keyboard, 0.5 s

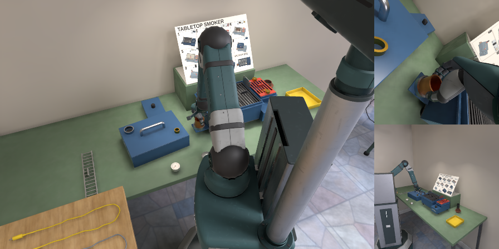R 35 874 950, 17 98 5, -35 1 94, 42, tips 14 17 124, 24 74 125, 7 74 125. Base. Camera 960, -2 69 72, 100 3 0

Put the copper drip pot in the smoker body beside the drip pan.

> z17 thumb -3 -37 6 index 2 26 3 middle 0 25 4
